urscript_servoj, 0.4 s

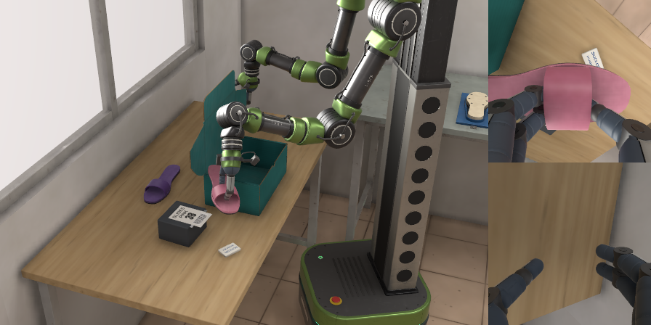R joints 35 2 99 3 -104 -27, 496 -441 92, 64 -2 -77, 76 -14 63, 60, tips 0 -39 145, 12 38 146, -12 38 146. L joints 11 20 93 -36 -97 -107, 595 371 184, 12 -5 -99, -1 100 -5, 15, tips 0 17 144, 12 -19 144, -12 -12 146. Torso joints 691. Base. Camera 742 1977 1255, -11 -85 -51, -99 13 0
servoj([0.6033, 0.0370, 1.7322, 0.0603, -1.8078, -0.4684]) # right
rq_move(134) # right
set_thumb([0.000, -0.039, 0.145]) # right
set_index([0.012, 0.038, 0.146]) # right
set_middle([-0.012, 0.038, 0.146]) # right
servoj([0.1855, 0.3485, 1.6163, -0.6204, -1.6915, -1.8606]) # left
rq_move(225) # left
set_thumb([0.000, 0.017, 0.144]) # left
set_index([0.012, -0.019, 0.144]) # left
set_middle([-0.012, -0.012, 0.146]) # left
set_torso([0.691])
set_base([0.000, 0.000, 0.0000])

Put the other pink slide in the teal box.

servoj([0.4133, 0.0911, 1.6696, 0.2735, -1.8706, 0.3071]) # right
rq_move(133) # right
servoj([-0.0817, 0.2290, 1.8299, -0.6550, -1.7622, -1.9104]) # left
rq_move(254) # left
set_thumb([0.000, 0.008, 0.142]) # left
set_index([0.012, -0.016, 0.143]) # left
set_middle([-0.012, 0.000, 0.142]) # left
set_base([0.000, 0.000, -0.0001])
